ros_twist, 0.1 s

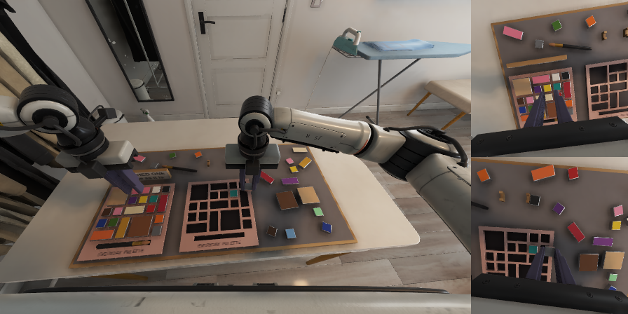R 400 -41 865, -1 -1 -100, 0 -100 1, 24. L 368 292 903, 0 -1 -100, 8 -100 1, 22. Base. Head 0 50. Camera 147 0 1304, 64 0 -77, 0 -100 0

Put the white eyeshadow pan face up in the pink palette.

right_twist: {linear: {x: 0.056, y: 0.135, z: -0.019}, angular: {x: 0.00, y: 0.00, z: 0.21}}
right_gripper: {position: 0.016}
left_twist: {linear: {x: -0.011, y: 0.136, z: 0.009}, angular: {x: 0.00, y: 0.00, z: 0.00}}
left_gripper: {position: 0.022}
cmd_vel: {linear: {x: 0.000, y: 0.000}, angular: {z: 0.00}}
head: {pan: 0.00, tilt: 0.00}
